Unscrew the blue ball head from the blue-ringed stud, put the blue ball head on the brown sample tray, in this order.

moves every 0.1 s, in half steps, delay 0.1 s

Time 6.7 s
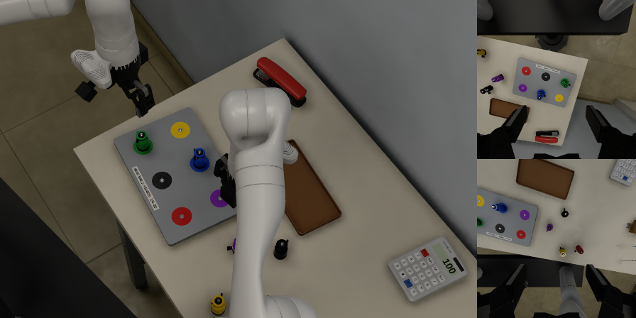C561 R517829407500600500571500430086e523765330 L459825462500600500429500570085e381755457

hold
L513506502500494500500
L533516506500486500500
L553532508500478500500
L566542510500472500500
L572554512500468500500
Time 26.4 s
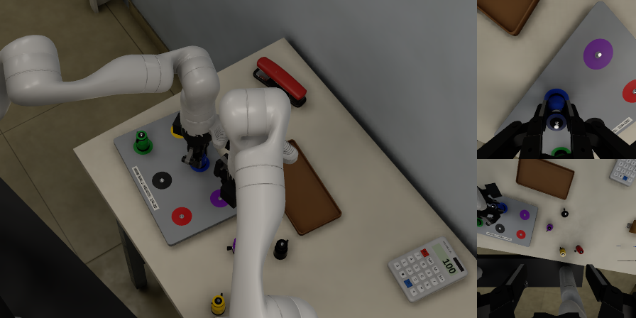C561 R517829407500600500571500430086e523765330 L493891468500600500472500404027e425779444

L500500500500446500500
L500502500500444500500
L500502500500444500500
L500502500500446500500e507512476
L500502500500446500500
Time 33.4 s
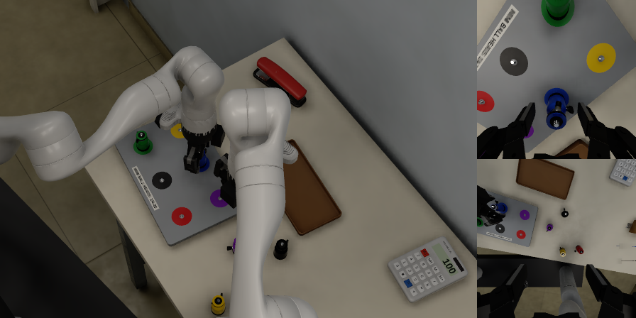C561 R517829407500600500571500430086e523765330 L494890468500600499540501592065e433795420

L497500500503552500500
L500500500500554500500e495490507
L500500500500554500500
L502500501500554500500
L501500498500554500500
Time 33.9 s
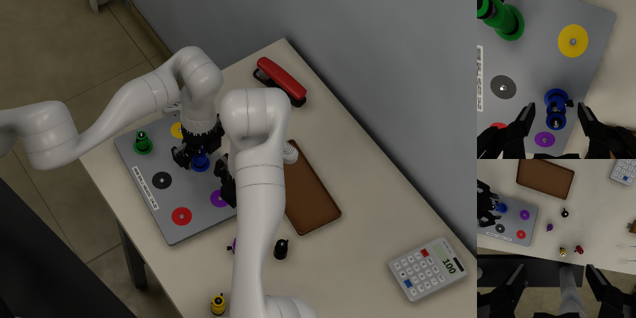C561 R517829407500600500571500430086e523765330 L493890468500600500581500559065e431791423

L500500500500554500500
L500500500500554500500
L500500500500554500500
L498500499500554500500e493490510
L500498500501554498500e493490510
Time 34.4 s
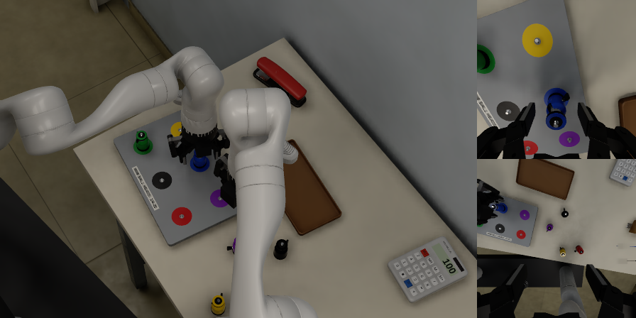C561 R517829407500600500571500430086e523765330 L493890468500600500599500511065e430788427

L500502500500556500500e494490513
L500500500500556500500
L500498500500554500500
L500498500500554500500
L499502502500554500500
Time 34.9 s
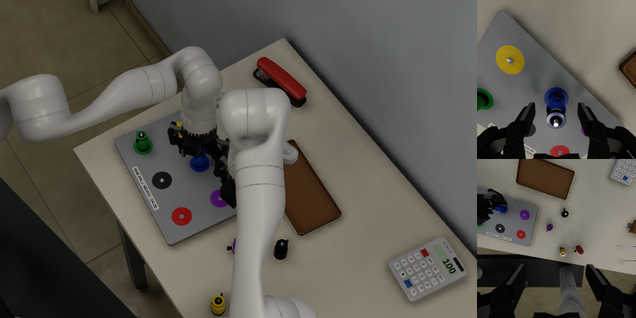C561 R517829407500600500571500430086e523765330 L493890468500600500591500458065e428785432

L500502500500556500500
L500500500500556500500
L502498501498556499500e494492513
L500500500498556499500
L500502500500554500500
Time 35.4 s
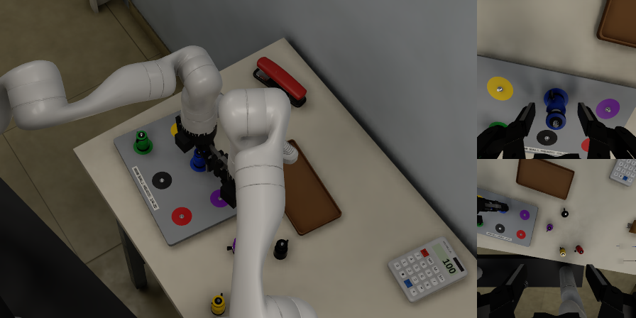C561 R517829407500600500571500430086e523765330 L493890468500600500560500420065e427783436

L498500499500554500500
L501498498500556500500
L500498503500556500500
L501500498500556500500
L500500500500556500500
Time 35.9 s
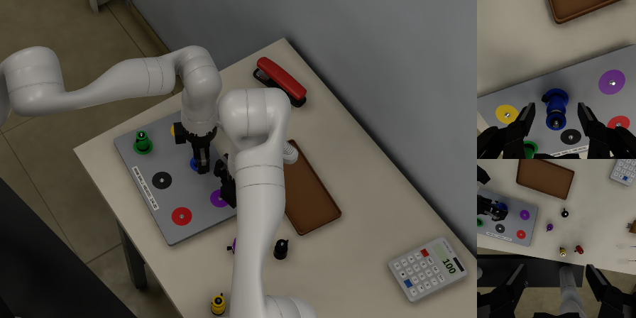C561 R517829407500600500571500430086e523765330 L493890468500600500505500400065e426780442

L498502499500556500500
L499500502500556500500e495494514
L500500500498556499500e496496512
L500500500498556499500e496494517
L499500502500554500500
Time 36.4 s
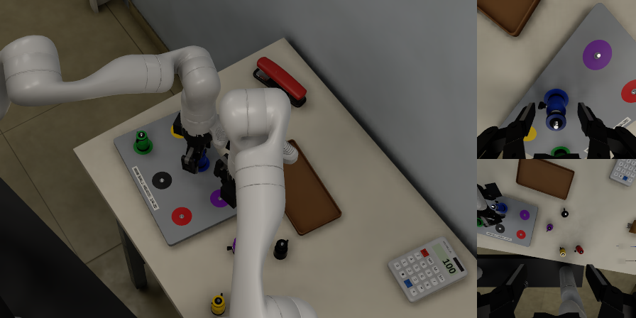C561 R517829407500600500571500430086e523765330 L493890468500600500457500410065e425779445

L500500500500556500500
L501500498500556500500
L500500500500556500500
L500500500500556500500
L500500503500556500500
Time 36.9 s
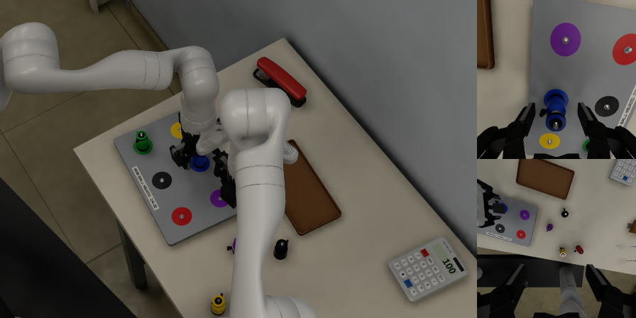C561 R517829407500600500571500430086e523765330 L493890468500600500414500450065e424777452

L500500500500556500500
L501500498500556500500
L500500500500556500500e499500512
L500500500500556500500
L498500499499554502500
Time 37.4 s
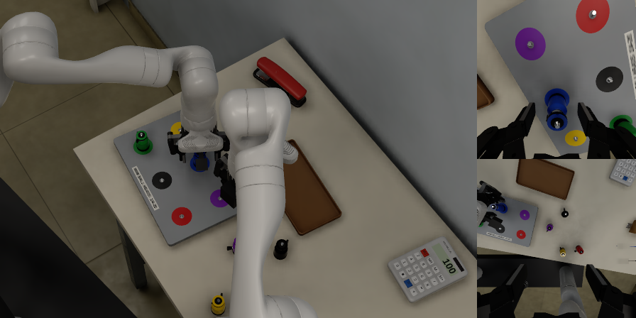C561 R517829407500600500571500430086e523765330 L493890468500600500400500502065e423777456

L499500502500554500500
L500502500500556500500
L500500500500556500500
L500500500500556500500
L500500500500554500500
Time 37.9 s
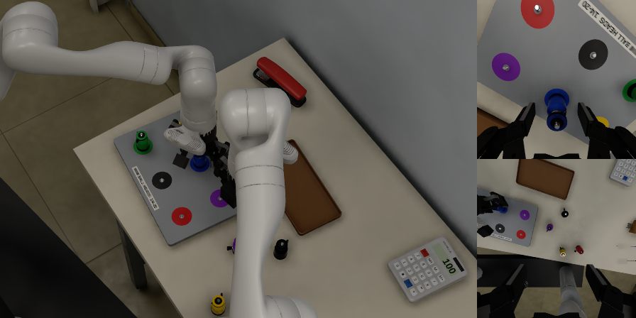C561 R517829407500600500571500430086e523765330 L493890468500600500416500554065e422776462

L500500500500552500460e502502511
L500500500500546500460
L500502500499542502460
L500500500500530500500
L499500502500512500460
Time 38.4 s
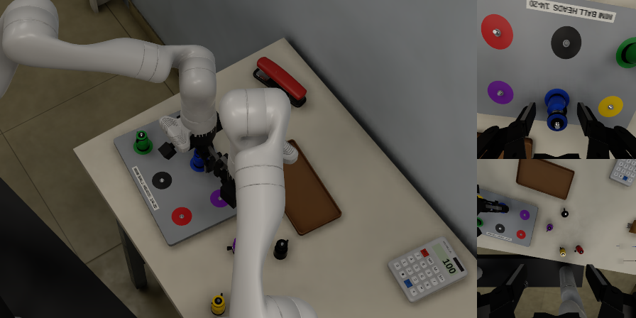C561 R517829407500600500571500430086e523765330 L493891468500600500444500583052e422777466

L500498497500502500468
hold
hold
hold
hold
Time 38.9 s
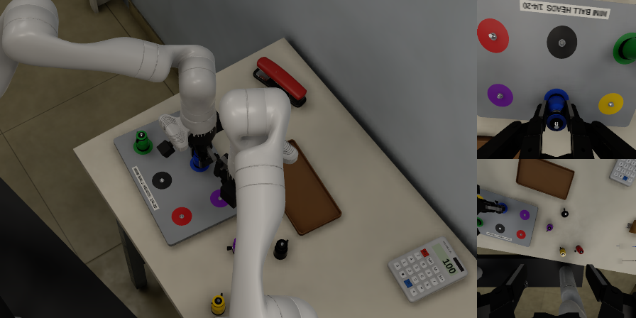C561 R517829407500600500571500430086e523765330 L493890468500600500445500584027e422777466

L500500500500482500490
L500500500500464500500
L500500500500456500500
L500500500500452500500
L500500500500448500500
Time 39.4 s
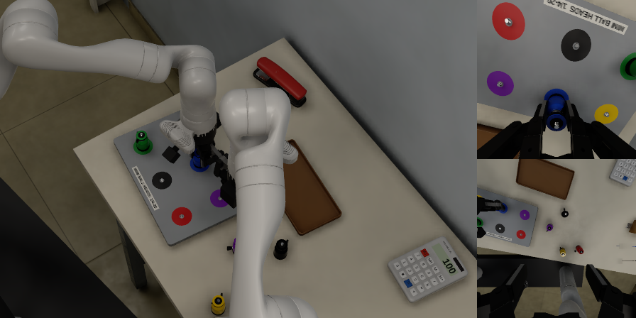C561 R517829407500600500571500430086e523765330 L493890468500600500422500562027e422776463

L500500500500446500500
L500500500500444500500e505502476
L500500500500444500500
L500500500500444500500
L500502500500444500500
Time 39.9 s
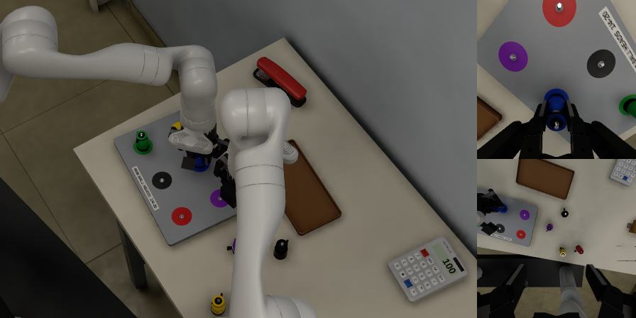C561 R517829407500600500571500430086e523765330 L493890468500600500401500513027e423777458

L500502500500444500500
L500502500500444500500
L500502500500444500500
L500502500500444500500
L500502500500444500500e505504476
